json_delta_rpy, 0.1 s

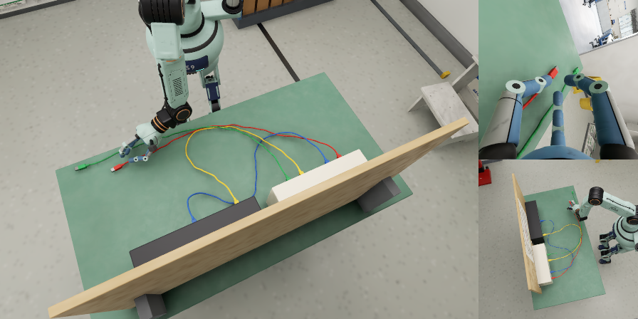R 450 -286 51, 32 -82 -47, -72 -53 44, 25, tips 0 -20 147, 17 10 147, -18 10 147. Base. Camera 972 -43 1018, -40 13 -91, 22 97 4

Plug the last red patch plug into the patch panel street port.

{}
